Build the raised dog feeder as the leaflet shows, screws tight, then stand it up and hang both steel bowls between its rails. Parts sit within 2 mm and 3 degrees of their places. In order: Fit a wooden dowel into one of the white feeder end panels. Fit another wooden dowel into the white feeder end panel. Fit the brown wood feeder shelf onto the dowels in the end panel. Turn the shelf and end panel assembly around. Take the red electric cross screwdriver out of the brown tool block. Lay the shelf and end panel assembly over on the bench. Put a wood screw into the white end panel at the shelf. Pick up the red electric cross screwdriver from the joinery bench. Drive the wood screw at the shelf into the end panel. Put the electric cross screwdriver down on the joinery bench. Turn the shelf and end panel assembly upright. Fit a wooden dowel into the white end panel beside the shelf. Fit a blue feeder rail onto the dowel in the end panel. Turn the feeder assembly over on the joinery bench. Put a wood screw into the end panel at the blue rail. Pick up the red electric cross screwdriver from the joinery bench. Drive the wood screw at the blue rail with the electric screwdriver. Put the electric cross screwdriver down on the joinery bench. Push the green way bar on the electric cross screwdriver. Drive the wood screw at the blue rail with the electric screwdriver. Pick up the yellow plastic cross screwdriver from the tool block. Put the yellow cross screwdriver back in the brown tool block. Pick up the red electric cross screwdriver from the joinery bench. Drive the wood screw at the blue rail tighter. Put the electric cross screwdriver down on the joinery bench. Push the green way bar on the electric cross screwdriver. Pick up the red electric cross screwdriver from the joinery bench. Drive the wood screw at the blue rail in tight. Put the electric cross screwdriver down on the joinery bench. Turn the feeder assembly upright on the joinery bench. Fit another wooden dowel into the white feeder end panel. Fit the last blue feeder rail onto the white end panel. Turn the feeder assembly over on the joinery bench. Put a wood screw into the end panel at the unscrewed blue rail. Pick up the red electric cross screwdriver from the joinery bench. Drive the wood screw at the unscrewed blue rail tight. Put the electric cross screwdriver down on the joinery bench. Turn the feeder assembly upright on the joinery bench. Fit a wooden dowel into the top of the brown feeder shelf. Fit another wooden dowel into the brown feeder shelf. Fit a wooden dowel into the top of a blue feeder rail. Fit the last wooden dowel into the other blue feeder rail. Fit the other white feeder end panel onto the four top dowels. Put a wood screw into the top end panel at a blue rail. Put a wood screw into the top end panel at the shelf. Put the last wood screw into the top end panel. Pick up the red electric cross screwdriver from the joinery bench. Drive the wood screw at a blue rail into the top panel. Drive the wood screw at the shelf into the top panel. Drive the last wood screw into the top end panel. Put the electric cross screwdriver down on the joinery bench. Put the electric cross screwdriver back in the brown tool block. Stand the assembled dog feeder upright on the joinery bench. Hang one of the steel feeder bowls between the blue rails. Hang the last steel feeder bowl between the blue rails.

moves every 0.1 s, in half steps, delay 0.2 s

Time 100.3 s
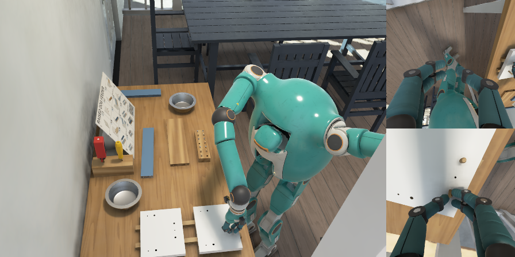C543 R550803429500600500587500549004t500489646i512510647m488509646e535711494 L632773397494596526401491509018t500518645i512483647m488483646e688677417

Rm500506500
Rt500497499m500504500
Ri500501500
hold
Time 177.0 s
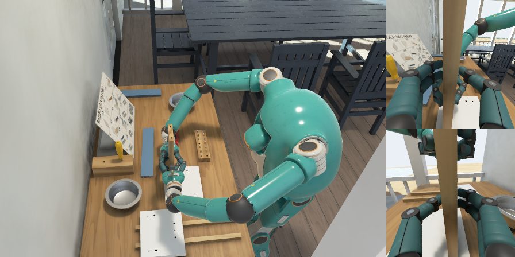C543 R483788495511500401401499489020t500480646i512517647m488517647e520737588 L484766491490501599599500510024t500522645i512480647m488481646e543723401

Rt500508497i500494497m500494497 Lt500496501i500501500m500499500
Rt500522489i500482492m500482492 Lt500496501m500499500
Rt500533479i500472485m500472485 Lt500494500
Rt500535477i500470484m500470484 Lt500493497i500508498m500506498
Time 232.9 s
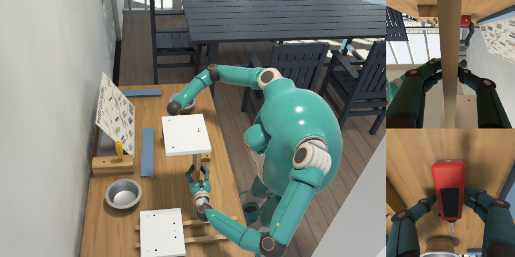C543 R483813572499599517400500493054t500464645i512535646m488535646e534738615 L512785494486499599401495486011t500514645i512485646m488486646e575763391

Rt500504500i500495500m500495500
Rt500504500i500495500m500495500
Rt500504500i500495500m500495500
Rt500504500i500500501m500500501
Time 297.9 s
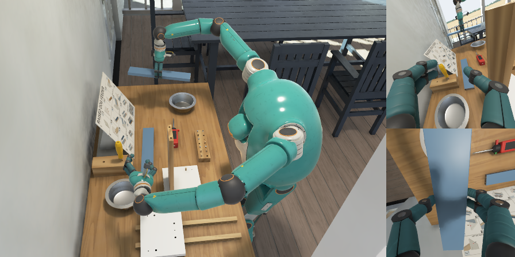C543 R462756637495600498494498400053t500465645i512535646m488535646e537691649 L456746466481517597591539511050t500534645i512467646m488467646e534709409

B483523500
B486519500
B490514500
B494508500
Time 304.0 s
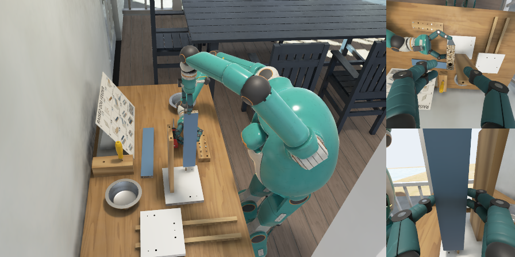C543 R503764518514500401401500486053t500465645i512535646m488535646e535724625 L500714515500600500514500401050t500534645i512467646m488467646e551651461

R500516500 L500562500
R500518500 L500562500
R500518500 L500562500
R500516500 L500560500
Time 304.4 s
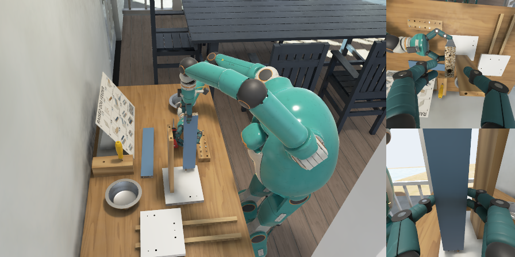C543 R503768518514499401401499486053t500465645i512535646m488535646e534726624 L499726515500600500514500401050t500534645i512467646m488467646e549654460

R500520500 L500554500
R500524500 L500548500
R500526503 L497534500
R500526503 L499526498
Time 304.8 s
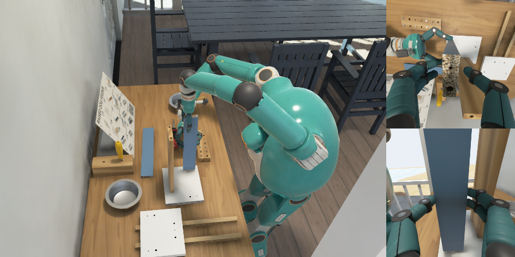C543 R504771518515498401401499485053t500465645i512535646m488535646e534729623 L500740515500600500514500401050t500534645i512467646m488467646e545658461

R498524501 L499520498
R498526501 L498520501
R498526501 L498518501
R498526501 L497518500
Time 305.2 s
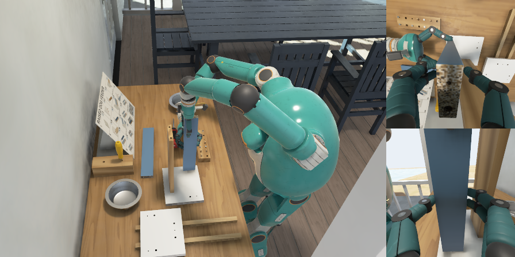C543 R504772518515498401401498485053t500465645i512535646m488535646e534730623 L500746514500600500514500401050t500534645i512467646m488467646e544660461

R498528501 L497518500
R498530501506502498500 L497518500
L497518500
R500530503 L496518498
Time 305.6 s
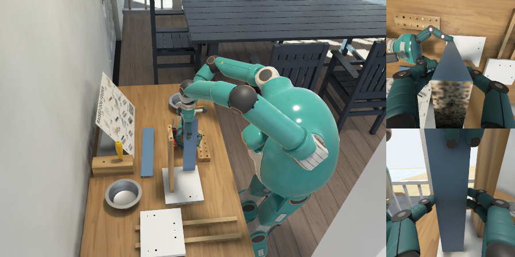C543 R504772518515497401401498485053t500465645i512535646m488535646e534730623 L500750515500600500514500401050t500534645i512467646m488467646e543661462

L498520497
R498526501 L498522497
hold
L499520498
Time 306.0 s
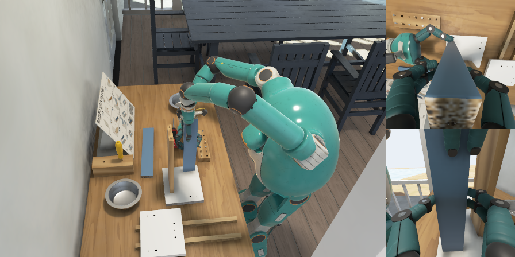C543 R504773518514498401401498486053t500465645i512535646m488535646e534731623 L500753515499600501514501401050t500534645i512467646m488467646e542662462

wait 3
L499522496
L499524496
L499526496
L499528496
L499530496
L499528496
R498520501 L499518496
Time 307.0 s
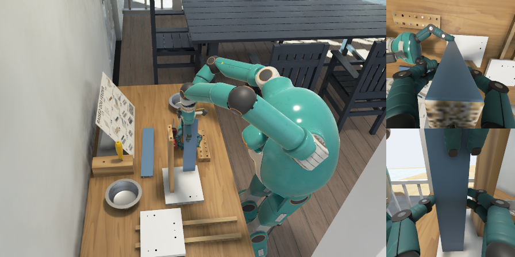C543 R504773518514498401401498486053t500465645i512536646m488535646e534731622 L499753515499600501514501401050t500534645i512467646m488467646e542662462

R498516501 L499502496
R498510501 L498474497
R498504501 L499440498
R498502501 L498410501
R498500501 L500400500
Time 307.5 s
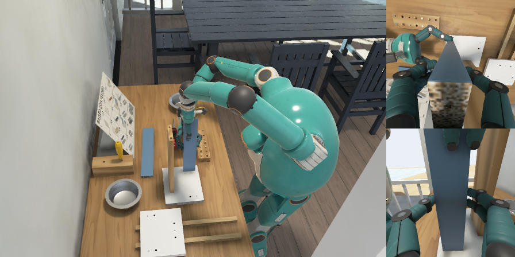C543 R504773518514499401401499486053t500465645i512535646m488535646e534730623 L499749515500600500514500401050t500534645i512467646m488467646e542662462

L500400500
L500406500
L500432500
L498458501
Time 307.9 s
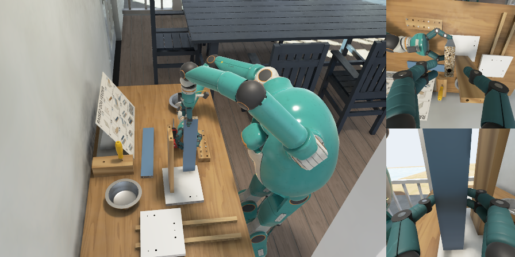C543 R503773518514500401401499486053t500465645i512535646m488535646e534729623 L500727515499600501514501401050t500534645i512467646m488467646e548655460

L498484501
hold
L499504498
L499504498
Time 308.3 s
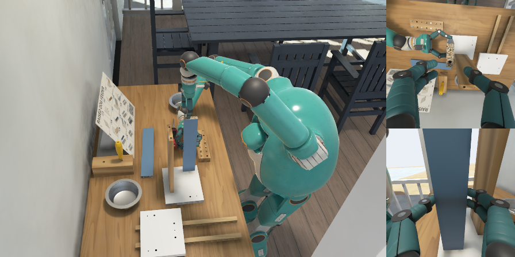C543 R503773518514500401401499486053t500465645i512535646m488535646e534729623 L500718515499600500514501401050t500534645i512467646m488467646e550652460

hold
hold
L497506500
hold
hold
L498504501
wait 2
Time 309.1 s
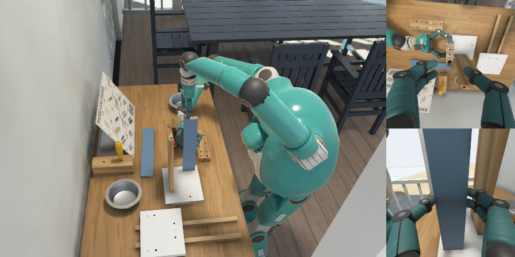C543 R503773518514500401401499486053t500465645i512535646m488535646e534729623 L499719515499600500514500401050t500534645i512467646m488467646e550652460

L493502483505496496500t500498500i500502500m500501500
L486500463513490491500t500489498i500509499m500508499e492504459
L474498435525482484500t500496500i500503500m500503500e486512423
L464498410535476480500t500487497i500511498m500511498
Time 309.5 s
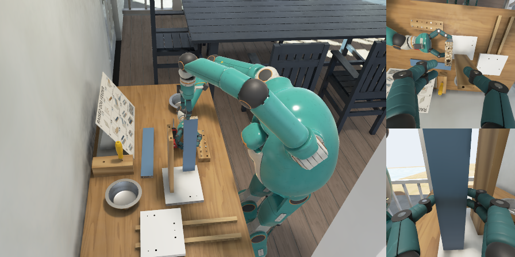C543 R503773518514500401401499486053t500465645i512535646m488535646e534729623 L498719512501600503516503401048t500533645i512468646m488468646e550653459

L457502395539474476500t500504502i500497501m500498501
L458496392542472476500
L459500394541472475500t500508502i500494501
L464506397541472475500
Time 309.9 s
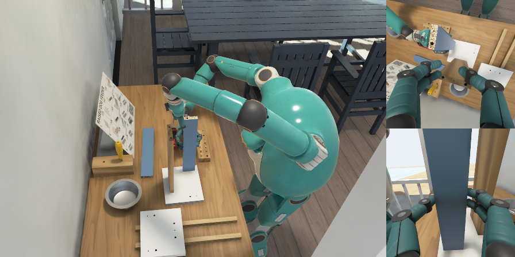C543 R503773518514500401401499486053t500465645i512535646m488535646e534729623 L491718494513595530535524409035t500526645i512474646m488474646e546658439

L471524402540472473500
L481542413540472473500
L489560421539472472500
L497572432539472472500
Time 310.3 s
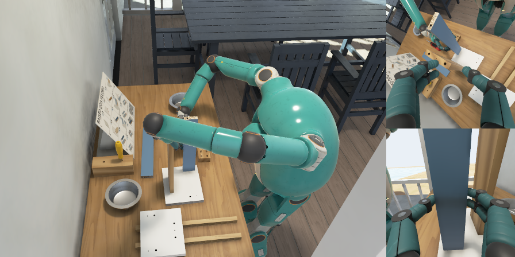C543 R503773518514500401401499486053t500465645i512535646m488535646e534729623 L485721473520577560559539429045t500532646i512469647m488470647e544671418

L501586457536472471500
L501596482535470470500e502574459
L502608503536470468500e500580470
L505614516534470468500
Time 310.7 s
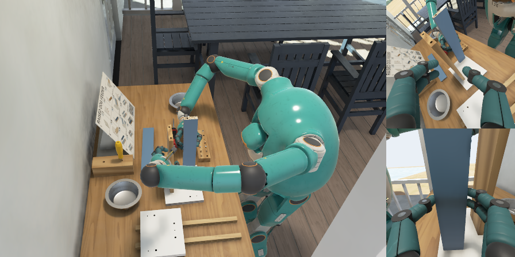C543 R503773518514500401401499486053t500465645i512535646m488535646e534729623 L484737461518553583580541456045t500532646i512469647m488470647e545687403

L505618524534470468500
L505618524534470468500
L505614524534470468500
L505608524531470468500
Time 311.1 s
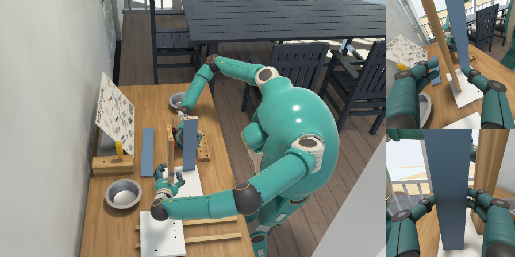C543 R503773518514500401401499486053t500465645i512535646m488535646e534729623 L485761465508526596595527485045t500532646i512469647m488470647e545706398

L505596521525474474500
L503574515520480480500
L503550510515486487500
L502530506508492491500
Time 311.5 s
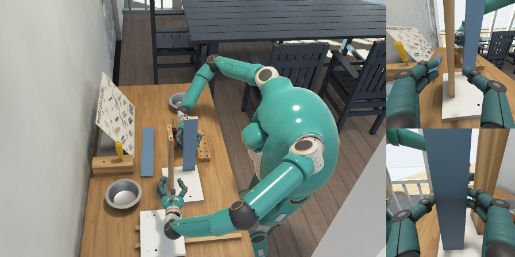C543 R503773518514500401401499486053t500465645i512535646m488535646e534729623 L486782470491505599599507508045t500532646i512469647m488470647e546729398

L500512503
L500506503502498499500
hold
hold
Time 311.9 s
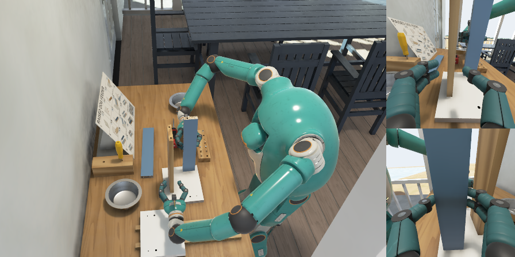C543 R503773518514500401401499486053t500465645i512535646m488535646e534729623 L486788471486500599599500514045t500532646i512469647m488470647e547737400

hold
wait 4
L502496499
hold
hold
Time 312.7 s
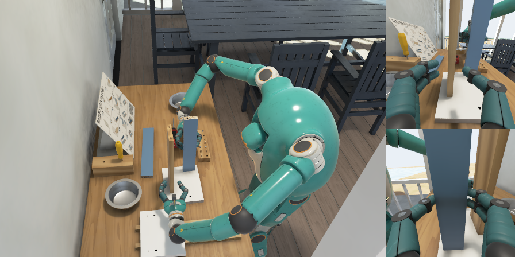C543 R503773518514500401401499486053t500465645i512535646m488535646e534729623 L486788471486500599599500514045t500532646i512469647m488470647e547737400

hold
L499502508
L499504518499500498500
L498504534e487496512
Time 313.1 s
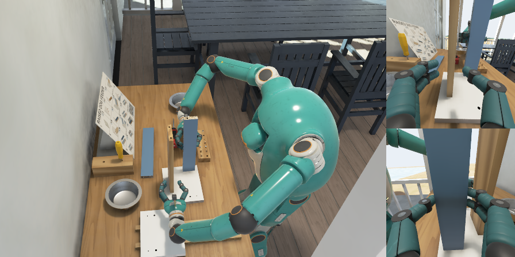C543 R503773518514500401401499486053t500465645i512535646m488535646e534729623 L486787471486500599599500514045t500532646i512469647m488470647e547737400

L497504547
L495504554499500498500
L493502555
L492500550
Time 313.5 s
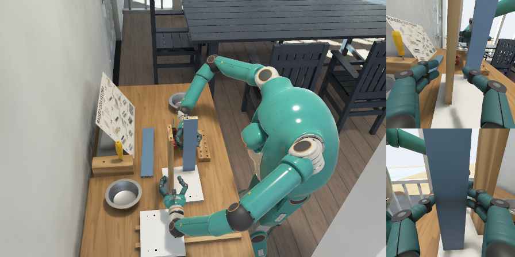C543 R503773518514500401401499486053t500465645i512535646m488535646e534729623 L485789479486500599599500514045t500532646i512469647m488470647e545737402

L494500542
L496500528
L499500516
L499500506
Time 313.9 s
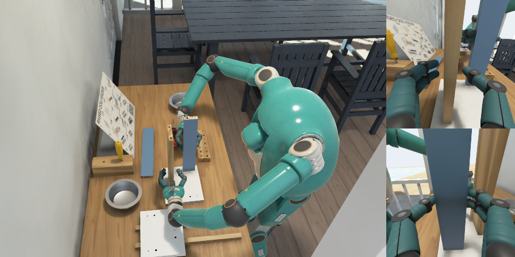C543 R503773518514500401401499486053t500465645i512535646m488535646e534729623 L484789489486501599599499514045t500532646i512469647m488470647e542738407

hold
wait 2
Lt500495500i500505500m500505500
hold
Lt500495500i500505500m500505500
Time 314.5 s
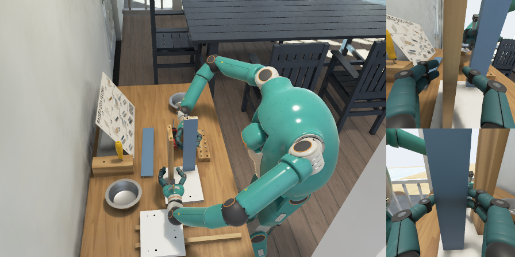C543 R503773518514500401401499486053t500465645i512535646m488535646e534729623 L484789491486501599599499514044t500531646i512470647m488471647e541738407

Lt500495500i500505500m500505500
Lt500495500i500505500m500505500
Lt500495500i500505500m500505500
Lt500495500i500505500m500505500
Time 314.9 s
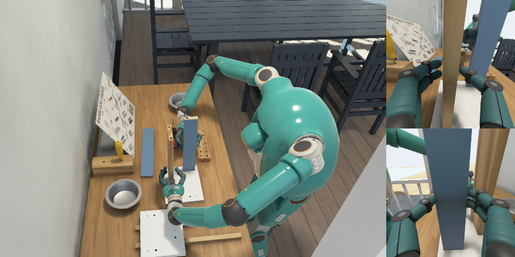C543 R503773518514500401401499486053t500465645i512535646m488535646e534729623 L484789491486501599599499514032t500525646i512476647m488476647e542738407

Lt500495500i500505500m500505500
Lt500495500i500505500m500505500
Lt500495500i500505500m500505500
Lt500495500i500505500m500501500
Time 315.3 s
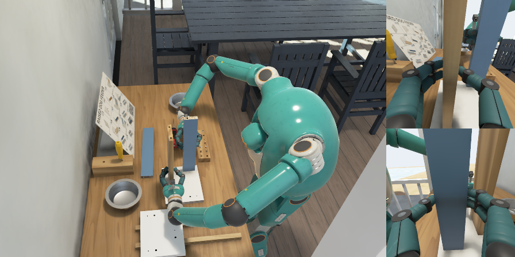C543 R503773518514500401401499486053t500465645i512535646m488535646e534729623 L484789491486501599599499514020t500519646i512481647m488482647e542738407

Lt500495500i500501500
Lt500486494i500511496m500512496
Lt500473485i500522490m500524490
Lt500465475i500531483m500532483
Li500530484
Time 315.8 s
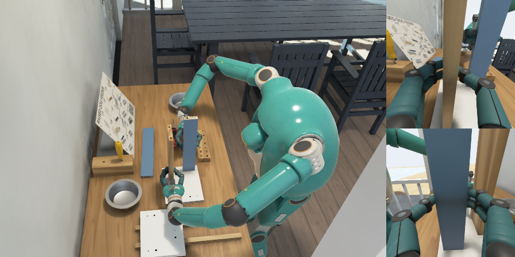C543 R503773518514500401401499486053t500465645i512535646m488535646e534729623 L484789491486501599599499514013t500514646i512484647m488484647e542738407

Lt500465476i500531484m500532483
Lt500466477
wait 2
R500494500 L499492498
R502484499 L499482498500502503500
R502470499499500508500 L497462500499502508500
R500460500496500518500 L493444500499500518500
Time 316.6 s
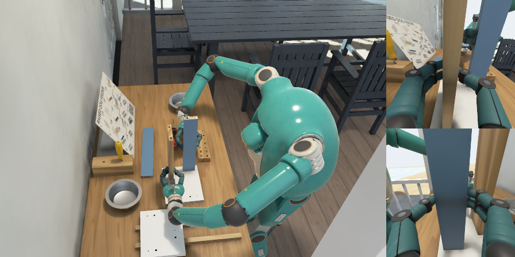C543 R503773518514500401401499486053t500465645i512535646m488535646e534729623 L484789491485501599599499515011t500513645i512485646m488485646e542738407

R501466502495500531500 L487432499496500532500
R500474500495502544500 L483428497495502544500
R497482500493502552500 L480430497493502552500
R496492501492500553500 L482438499493502555500
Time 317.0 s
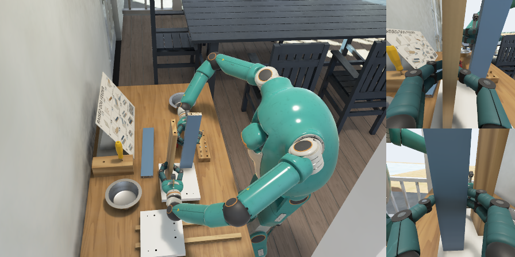C543 R503766518514500401402486486053t500465645i512535646m488535646e535726625 L482779491485501599598513515011t500513645i512485646m488485646e542732404

R496498501491500556500 L487442499493502555500
R494504499492500553500 L493446500493502555500e502476493
R492510499492500553500 L494454499493500555500e504482492
R490514500493500555500 L497458500493500555500e506488491
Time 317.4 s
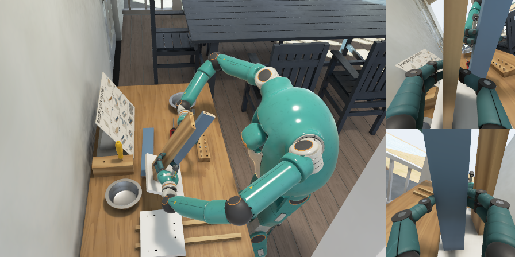C543 R502764518513500401415448489053t500465645i512535646m488535646e537728627 L478765490486501599585551511011t500514645i512486646m488485646e542727402

R487518499493500555500 L503464500493502555500t500464477i500529485m500530485e506494488
R486516498491500556500 L506462501494502556500e509492486
R487514499493502555500 L511464502493500555500
R489510498494502556500 L517462503494500556500
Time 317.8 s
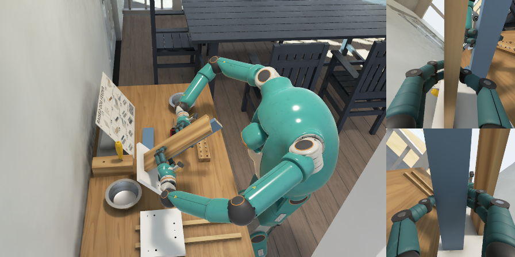C543 R499767517513499401448415494053t500465645i512535646m488535646e537735625 L477756490487501599553585506011t500514645i512486646m488486646e544723399

R484508499494500556500 L518464501494500556500
R482510499493500555500 L518470501493500555500
R482508499493500555500 L521470502493500555500
R484506499493500555500 L527472503493502555500
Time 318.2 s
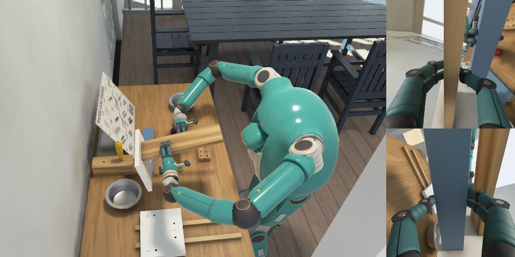C543 R497769517513499401482402498053t500465645i512535647m488535646e538739624 L480749491487501599519598502011t500515645i512486646m488487646e547723395

R487504499494500556500 L532476504494502556500
R484502499493500558500 L532478504494500556500
R482500499493500558500 L532482504494500556500
R482498499494502556500 L534484502494500556500
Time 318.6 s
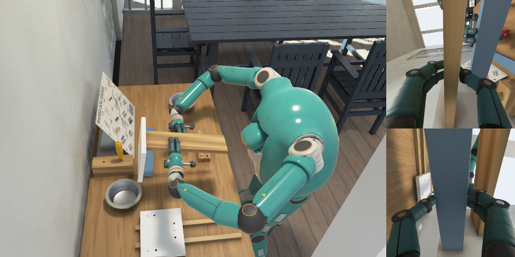C543 R493770517513499401523403504053t500465645i512536647m488535646e538744622 L486744492487501599478597496011t500515645i512486646m488487646e551723391

R486496501494502556500 L537490503494500556500
R488496501493500558500e498508491 L541494505494500556500
R488494501493500558500e497508490 L538498504496500555500
R486490501494500559500 L537500503494500556500
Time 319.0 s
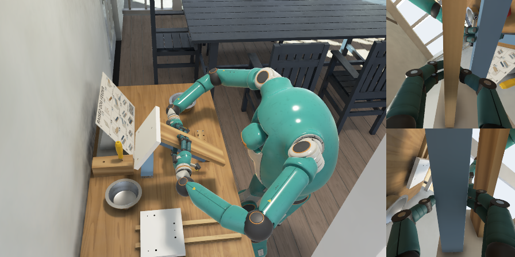C543 R489769516512499401560420508053t500465645i512536647m488535646e538748619 L493742493487501599440580492011t500515645i512486646m488487646e556726388

R488500501494500556500 L537516503494500556500
R490508500493500558500 L537528503494500556500
R493514500494500559500 L537540503494500556500e525542494
R494514502494500559500 L535544504494500556500
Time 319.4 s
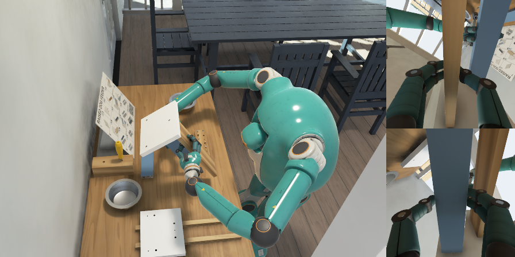C543 R486768516512499401587452511053t500465645i512536647m488535646e537750617 L501744494487500599413548489011t500515645i512486646m488487647e562732385

R497514502494498549500 L528542504496500548500
R498516501496498538500 L521538502497500537500
R501520502498500524500 L513532501499500523500
R501524502499500513500 L506528501500500510500
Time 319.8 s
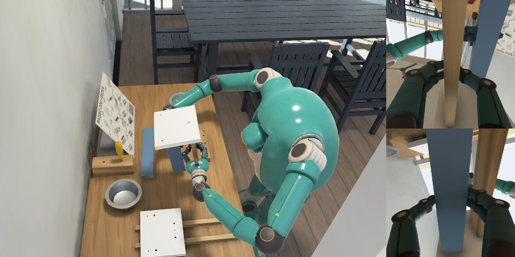C543 R484771516512499401599489512053t500465645i512536647m488535646e538755614 L508753495488500599401511488011t500514645i512486646m488487647e567741384

R501524502 L501522502
R501522502 L501518502
R501516502 L500510500501498502500
R501512502 L500508500
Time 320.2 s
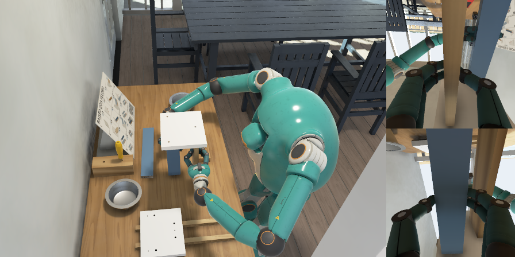C543 R484776516512499401599500512053t500465645i512536647m488535646e539758613 L510760495489500599401501489011t500514645i512486646m488487647e569746385

R501512502
L497502500
hold
hold
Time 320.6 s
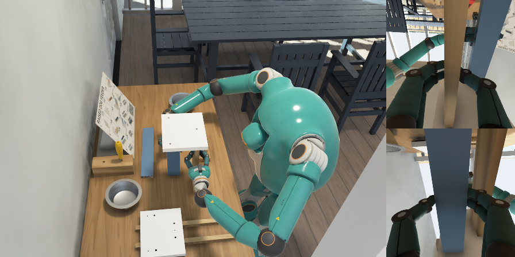C543 R484777516512499401599500512053t500465645i512536647m488535646e539759612 L510762495488500599401500488011t500514645i512486646m488486647e569748386

hold
hold
R500512503503502500500
R500512503503504500500
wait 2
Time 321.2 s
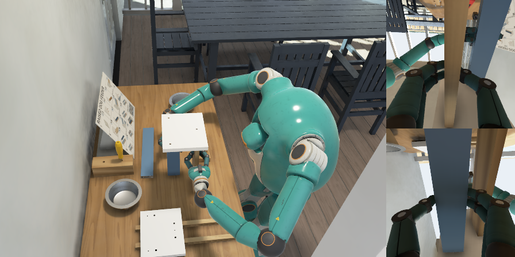C543 R484777516512499401599500512053t500465645i512536647m488535646e539759612 L510762495488500599401500488011t500514645i512486646m488486647e569748386

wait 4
R500510503501504502500
hold
R501512502503504500500
R501510502503504500500
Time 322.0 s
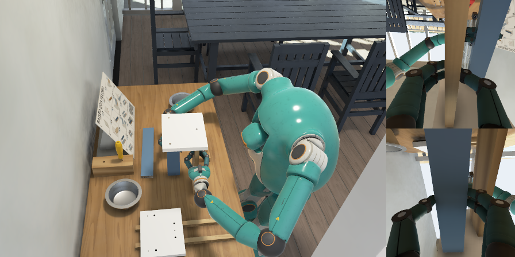C543 R484777516510498401599501510053t500465645i512536647m488535646e540759613 L510762495488500599401500488011t500514645i512486646m488486647e569748386

hold
hold
R500510500502502499500
hold
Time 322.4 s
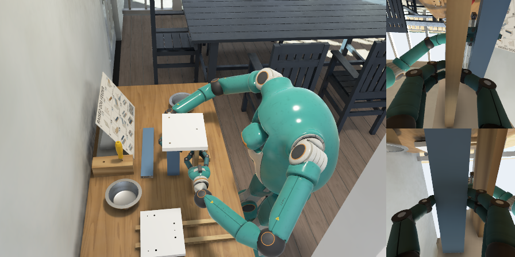C543 R484777516508499400600501508053t500465645i512536647m488535646e540759613 L510762495488500599401500488011t500514645i512486646m488486647e569748386

hold
R501512502t500529491i500476494m500476494
Rt500509498i500493499m500493499 L498500501t500464476i500528486m500530483
Rt500499500i500501500m500501500 L498502501
Rt500498500i500502500m500502500
R500506503t500498500i500503500m500503500
R500500507t500497500i500505500m500504500 L498502501
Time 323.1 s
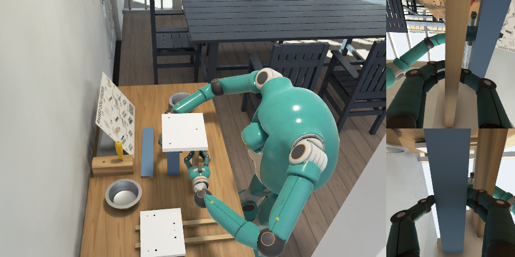C543 R484778516508499400600501508057t500462645i512537647m488537646e541759614 L510762495489500599401500489011t500514645i512486646m488486647e569748386

R499500523t500489500i500510500m500510500
R497500537t500488500i500509500m500509500
R497500540t500492500m500507500
R498500531t500498501
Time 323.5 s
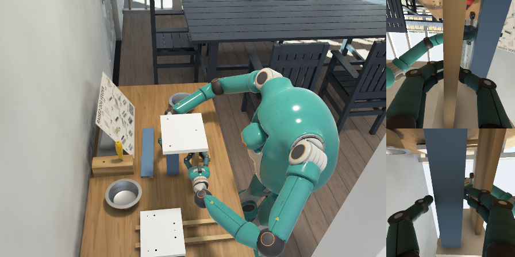C543 R484778520508499400600501508071t500455645i512544647m488543647e541759615 L510763495488500599401500488011t500514645i512486646m488486647e569748386

R499500516
R499500506
Rt500501500
hold
